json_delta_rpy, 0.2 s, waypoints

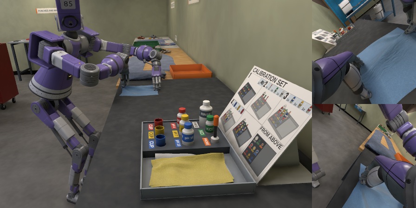R 360 114 41, 0 0 -100, -33 94 0, 0, tips 14 43 124, 22 49 125, 7 54 127, -13 47 121. L 551 215 15, 0 0 -100, -33 94 0, 84, tips 10 -1 124, 21 -100 126, 4 -101 125, -12 -100 122. Base. Camera 1026 -1269 480, -28 89 -36, 96 29 -3

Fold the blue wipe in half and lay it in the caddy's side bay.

{"right": {"position": {"x": 0.4, "y": 0.0, "z": -0.2}, "thumb": {"thumb_x": 7.0, "thumb_y": 40.0, "thumb_z": -25.0}, "index": {"index_x": -3.8, "index_y": -24.0, "index_z": -13.6}, "middle": {"middle_x": -1.9, "middle_y": -16.4, "middle_z": -8.8}, "ring": {"ring_x": 0.1, "ring_y": -0.3, "ring_z": -0.1}}, "left": {"position": {"x": 0.0, "y": 0.1, "z": 2.0}, "rotation": {"roll": 0.3, "pitch": 0.2, "yaw": 0.1}, "thumb": {"thumb_x": -0.2, "thumb_y": 0.5, "thumb_z": 0.0}, "index": {"index_x": 0.1, "index_y": 0.1, "index_z": 0.0}, "middle": {"middle_x": -0.3, "middle_y": 0.8, "middle_z": 0.3}, "ring": {"ring_x": -0.5, "ring_y": 0.7, "ring_z": -0.2}}, "base": {"forward": 0.1, "left": -0.1, "turn_left": 0.0}}
